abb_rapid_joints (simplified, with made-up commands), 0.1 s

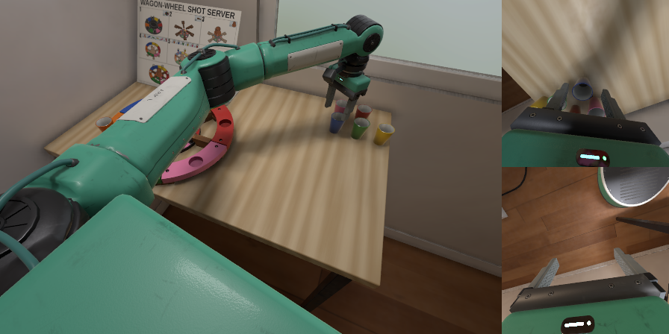R joints 30 117 -29 132 -70 78 -154, 337 -471 967, 0 0 -100, 0 100 0, 110. L joints 85 18 -78 60 81 -95 12, 749 119 888, 1 -1 -100, 50 87 -1, 64. Torso joints 531. Base. Head 32 50. Camera 120 38 1317, 54 34 -77, 52 -85 0
T_ROB_R: MoveAbsJ [30.4,116.7,-29.1,131.5,-70.0,78.1,-154.0], v10, fine, tool0;
T_ROB_R: g_MoveTo 110.0;
T_ROB_L: MoveAbsJ [84.9,17.8,-78.2,60.5,80.8,-95.5,11.8], v10, fine, tool0;
T_ROB_L: g_MoveTo 64.5;
Set_torso [530.8];
Set_base [0.0,0.0,0.0];
Set_head [31.5,50.4];

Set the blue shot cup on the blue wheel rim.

T_ROB_R: MoveAbsJ [30.5,116.7,-29.0,131.6,-70.0,78.1,-153.9], v10, fine, tool0;
T_ROB_L: MoveAbsJ [85.2,14.5,-78.4,54.8,80.2,-95.1,9.6], v300, fine, tool0;
